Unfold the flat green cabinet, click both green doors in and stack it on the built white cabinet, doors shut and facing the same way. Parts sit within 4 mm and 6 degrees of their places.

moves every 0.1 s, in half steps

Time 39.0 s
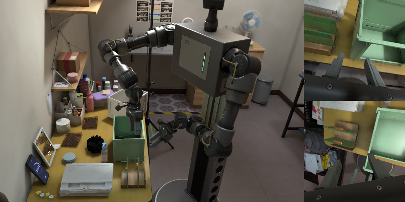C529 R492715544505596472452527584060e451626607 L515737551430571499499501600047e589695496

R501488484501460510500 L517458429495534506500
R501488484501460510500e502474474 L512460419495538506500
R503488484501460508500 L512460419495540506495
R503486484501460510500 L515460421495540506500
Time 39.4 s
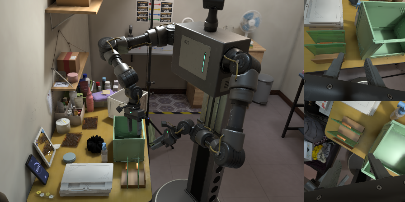C529 R492713541506596474431523569060e451621602 L517730537428569512521504598047e592682467

R505488486501460510500 L517460421495542506500e507380362
R503488486501460510500 L517460421498542504500
R503488486501460508500 L517460421498542504500
R503488486501460510500 L518460419496542504500
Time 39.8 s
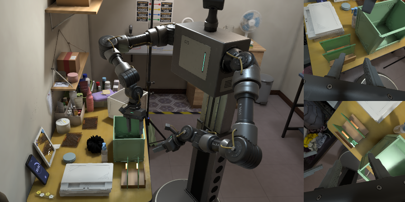C529 R493710537507597477411516543060e453617597 L520721519433566532550509586042e595659442

R503488486501462510500 L519462421496540504496
R503488486501462510500 L519462421496540504500
R503490484501460508500 L520462419496542504500e532400455
R503492486501460508500 L518462419496542504500e529410465
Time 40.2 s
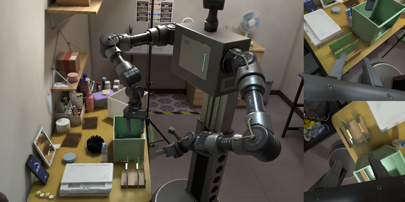C529 R494708534506598480402510517060e454614592 L524713504442566548572514568038e602638431

R501494486501460508500 L516460417496540504500e529418473
R501498486501460508500 L518462419496540504500
R503498484501458506500 L518460417495540506496
R503500486501460506500 L520462417495540506500
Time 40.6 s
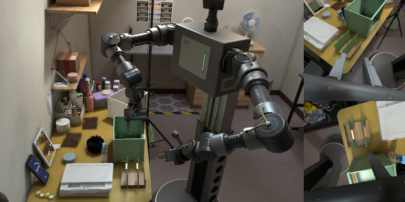C529 R494708531507598483401505488060e456611587 L528705487454565560587519546036e607624427

R501502486499460506500e510488481 L517462423496538504500
R503504486499460506500e512486477 L511474449498526502500
R501506486502458504500
R501508486502460504500
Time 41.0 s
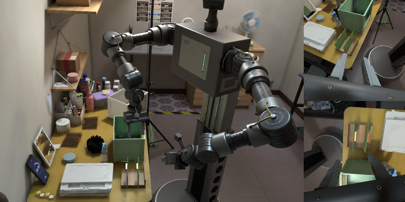C529 R494709528508599485408501461060e459609582 L530701479462566565592521533034e608618426

R501510486502460504500
R503512486502460504500
R503512486502458502500
R501512486502458502500
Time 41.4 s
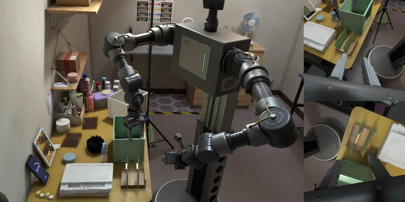C529 R495711526509599489423500436060e462608578 L530701479462566565592521533034e608618426

R499512486500458502500
R501512486500460504500
R501512488502460504500
R501512486502460504500
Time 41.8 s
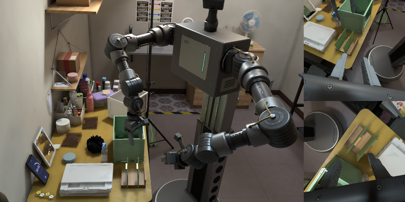C529 R495714523510599492445499417060e465608573 L530701479462566565592521532034e608618426

R501512484502460502500
R501512486502458502500
R501510486502458504500
R499512486502458504500e520510480
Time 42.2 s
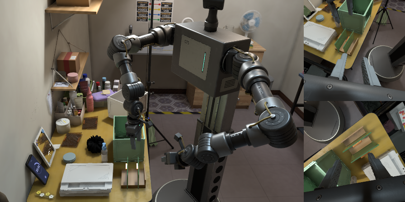C529 R495716520509600496471499404060e469608568 L530701479462566565592521532034e608618426

R501512486502460504500e520512482
R501514488502460502500e520512482
R501518488500462502496e522506478
R501538490500470502500e522528480
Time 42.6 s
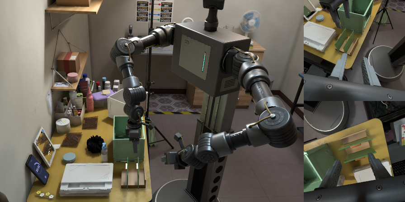C529 R495720517508600499499499400060e474610563 L530701479462566565592521533034e608618426

R499558492500478504500e519558488
R500586496500488502500
R498598500
R500568500500500500500
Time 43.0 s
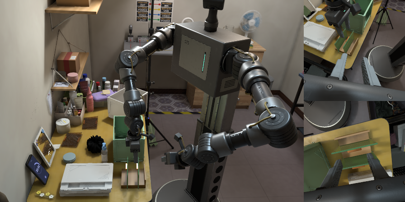C529 R495737516507600500506500400056e478624561 L530701479462566565592521533034e608618426

R500528500
hold
hold
hold
hold
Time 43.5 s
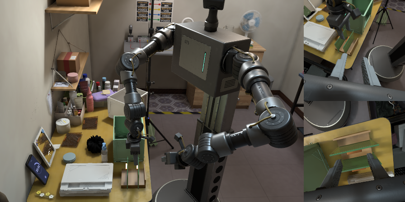C529 R495738516507600500506500400056e480627561 L530701479462566565592521533034e608618426

R500520500
R500538500
R502546500
R502538498
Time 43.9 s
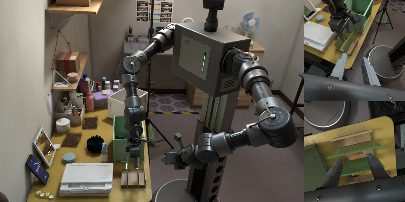C529 R495744516507600500506500400056e482632560 L530701479462566565592521532034e608618426

R500530500
R500522502
R500512502
hold
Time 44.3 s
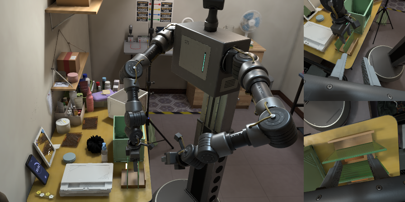C529 R496749516507600500506500400056e485636560 L530701479462566565592521532034e608618426

hold
R500500500502500500460
R500500500502500500460
R500500500500500500460
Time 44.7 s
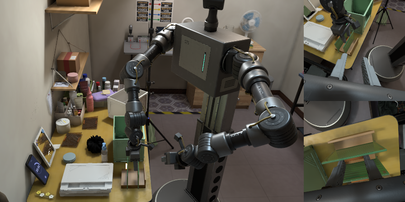C529 R496749516507600501506501400041e485636560 L530701479462566565592521533034e608618426

R500500500500500500460
R500500500500500500490
R500500500500500500490
R500500500500500500490
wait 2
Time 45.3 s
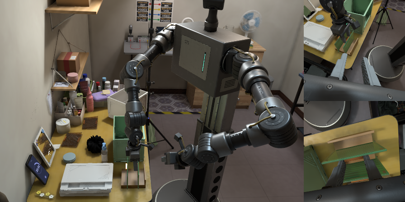C529 R495749516507600501506501400041e486636560 L530701479462566565592521532034e608618426

hold
hold
R500476500
R500452500
R498426500
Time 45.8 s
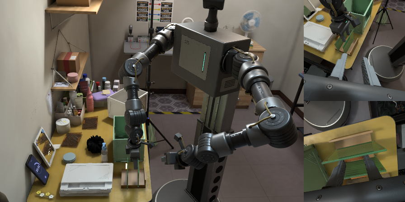C529 R495745516507600501506500400041e483632560 L530701478462566565592521532034e608618426

R500414502500500500500
R500404502
R504400502500502500500
R504410504498508500500
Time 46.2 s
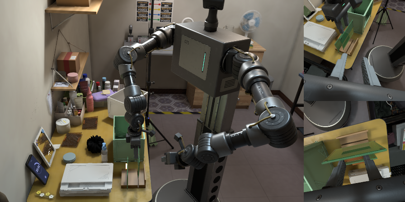C529 R495726516506600500505500400041e477617561 L530701479462566565592521532034e608618426

R505426507498514500500
R507450513496524500500
R510468517496530500500
R512482519494536499500
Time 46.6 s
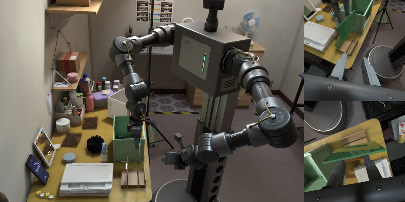C529 R497714518506600497490497401041e471609566 L530701479462566565592521532034e608618426

R512488519494538499500
R514490521492538499500
R512490521492538499500
R512490521494538499500
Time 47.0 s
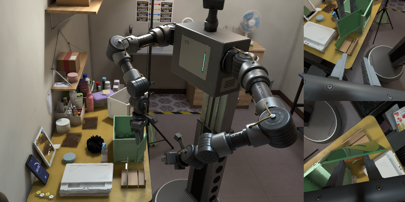C529 R500712522504599490464492407041e466610571 L530701479462566565592521532034e608618426

R512490521494538499500
R512490521494538499500
R512490521492538499500
R512492521492538499500
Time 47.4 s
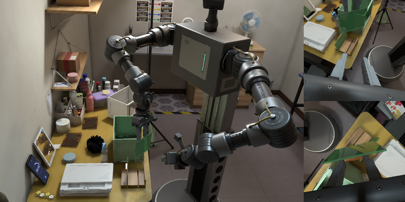C529 R502710526501599485441488420041e464611575 L530701479462566565592521533034e608618426

R512490521492538499500
R512490521492538497500
R512490521492538497500
R512490521492538497500
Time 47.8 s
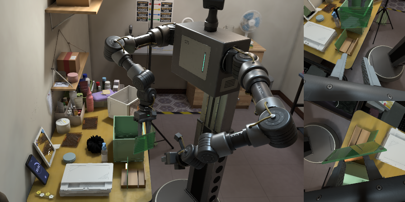C529 R504708531498598479421485440041e462612577 L530701479462566565592521532034e608618426

R512490521492538497500
R512490521490538495500
R512490521490536495500
R512490521490536495500
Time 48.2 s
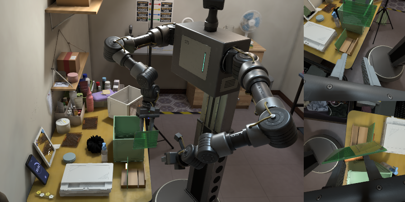C529 R507706535494596474408485464041e461613579 L530701479462566565592521532034e608618426

R510490521490538495500
R512490521490538495500
R512490521490538495500
R512488521490538495500e516486475
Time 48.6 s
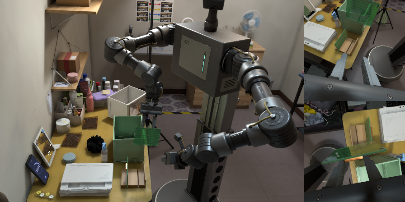C529 R509704539490595469401487490041e462613577 L530701479462566565592521532034e608618426

R510488521490538495500e525470464
R510490521490538495500e535460451 Le498498502
R510490521492536495500
R507492513494522497500
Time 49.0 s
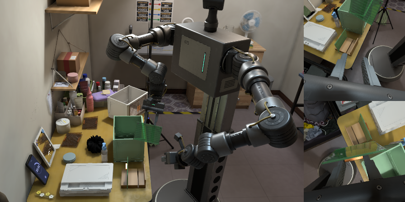C529 R511702543485593466402490517041e468607569 L530701478462566565592521532034e608617425

hold
R500500502500502500500
hold
hold
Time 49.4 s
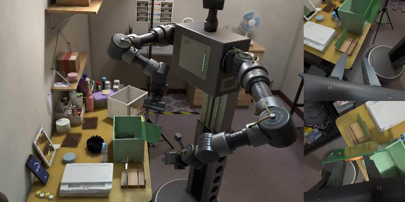C529 R511702544484593466403491521041e470607567 L530701479462566565592521532034e608617426

hold
B499500496
R500500500 B495500485
B489500470
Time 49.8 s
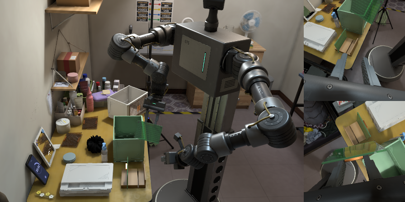C529 R512702545483593467403491522041e470607570 L529701479463566566593521531034e606617426

B483501454
L499496506 B479501441
R501498508 L499496508 B475502432
B473502427
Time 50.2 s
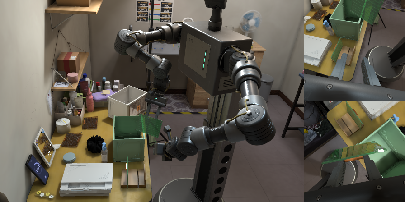C529 R514702562478593470408491538041e476607593 L520701495474566571597521516034e588617429

B473502427
B475502430
B477501438
B481501449
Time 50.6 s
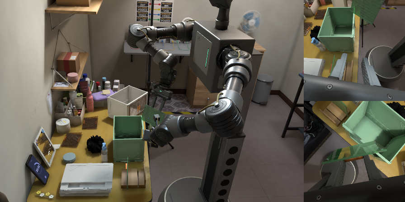C529 R520702583473593474417491556041e490607620 L513701515489566574598521496034e566617437

B485501461
L500502496 B491500476
R498500496
L501502494
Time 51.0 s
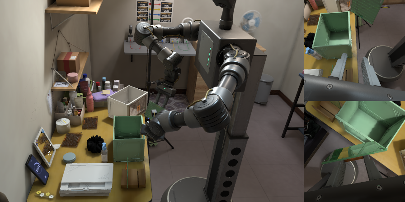C529 R525701590471593477422491562041e497607630 L512701523495566575597521488034e558618441

L498500496
hold
hold
hold
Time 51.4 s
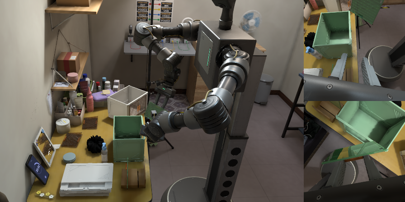C529 R524702589471593477422491562041e497607629 L512701523495566575597521489034e559617441

R506512497486506495500 L463512505500486500500
R513524489473510487500 L423528505500470500500
R515532489463512483500 L401538507500462500500
R513530491461512484500 L399536509498462500500
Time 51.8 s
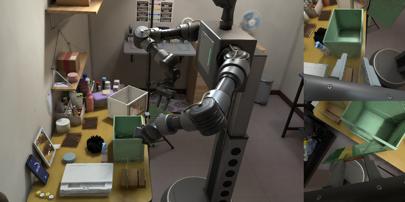C529 R527705587476591465425505566041e495618644 L500706523483566574598521504034e555622444

R513530493461514484500 L404534515496466498500
R515526491463514485500 L412534522494472497500e444526543
R515524491463516487500 L421532533492480495500
R513524489463516487500 L426534541489486491500
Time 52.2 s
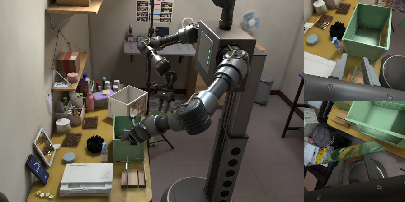C529 R529711586481582446434530569041e504644677 L482713528471569567596518522034e545627452

R509524493463518489500 L433534556483496486500
R507520493463518489500e615594599 L442534567482504482500
R506518497463520489500e606574574 L449532576480510482500
R507518495463520491500e596562553 L457534574480514482500
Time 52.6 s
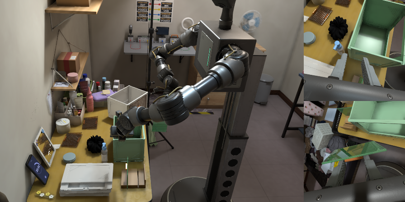C529 R531716584480569430446552566041e525663697 L470720540480579559598510519034e527629470

R507518495465522491500 L465536569482514482500
R507516495465522491500 L472540562485510485500
R506514497465522491500 L479544554489508491500
R506514497465524491500 L486548547493506493500
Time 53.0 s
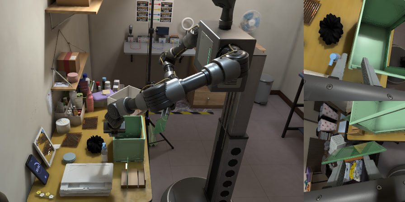C529 R532719583473552419460570559041e542672703 L463728554494586551599501511034e515632493

R506514497467524489500 L493550537
R506514497467524489500 L495552534
R504514496467524491500 L497554530
R506514497467524491500 L497550530500500502467
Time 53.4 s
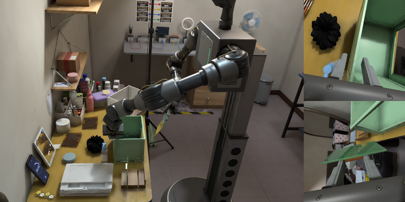C529 R533722583463535414474585546041e554680703 L462738561496586550600499509034e514640507

R506514501467522489500 L498532518
R506516501467522489500 L499512508
R504516500469522489500
R504516498469524489500
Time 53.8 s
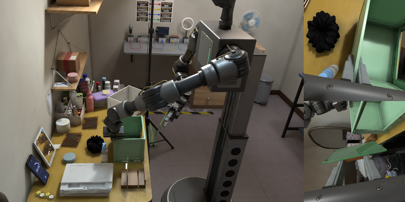C529 R534725583451518415487595528041e566686699 L462742563495586550600500509006e515644512

R504516498469522489500
R502520498471522491500
R496524498475518492500
R491532493479516492500
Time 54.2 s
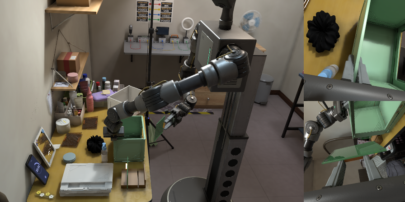C529 R535729582440505420497600509041e577692691 L462742563495586550600500509006e515644512

R483540488484512495500
R480546482488510497500
R472552479
R466558475498502498500
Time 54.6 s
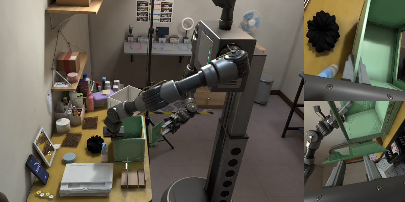C529 R530738579435499424499600500041e581696679 L462742563495586550600500509006e515644512

R462562472
R464558475
R479538484
hold
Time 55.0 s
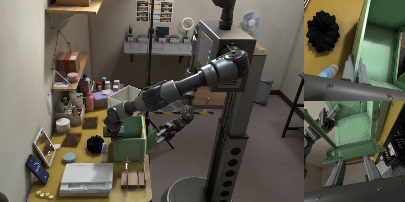C529 R524749574435500424500600500041e580699666 L462742563495586550600500509006e515644512

R500502500 L500500500500500500500
hold
hold
R497500494
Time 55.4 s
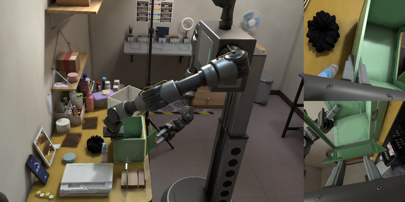C529 R524750574435500424500600500041e580699666 L462742563495586550600500509006e515644512

R493500487500502502500
R493498487
R495498489
R495500493
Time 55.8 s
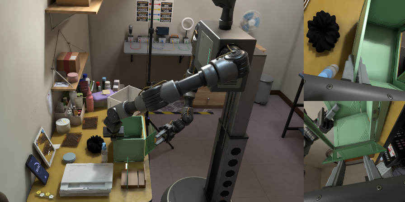C529 R523750572434500425500600500041e580699663 L462742563495586550600500509006e515644512

R495500493
R490500499
R486498505498502500500
R481498510
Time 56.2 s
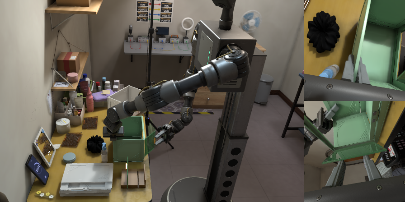C529 R521750572434500424500600500041e579699663 L461742563495586550600501508006e515644512

R479500510
R477500510500504502500
R477500508
R477498508500504500500
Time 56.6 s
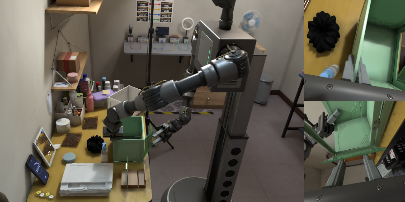C529 R518750574433500425499600500041e578699663 L461742563495586550600501508006e515644512

R475498508498504500500
R473498508498504500500
R471498505498504500500
R469496505500504502500 L502500502
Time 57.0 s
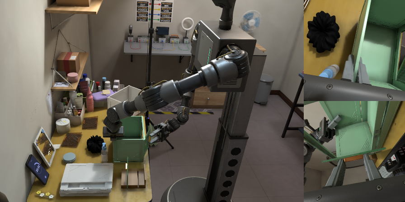C529 R513750576432500426500600500041e576699664 L462742563495586550600501508006e515644512

R470496503500506502500
R470496501
R472496501
hold
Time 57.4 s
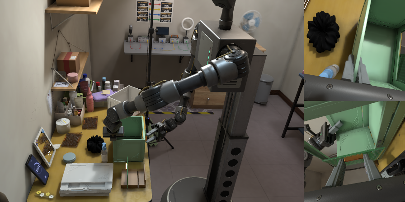C529 R509750577431500428500600500041e574698663 L461742563495586550600501508006e515644512

R492498499
hold
hold
R498498500498502500515
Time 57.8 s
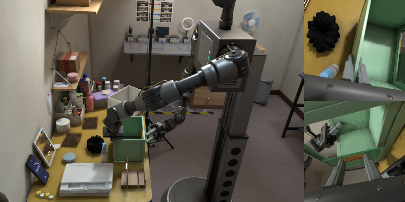C529 R507750577431500428500600500041e573698662 L462742563495586550600501508006e515644512

hold
hold
hold
hold
hold
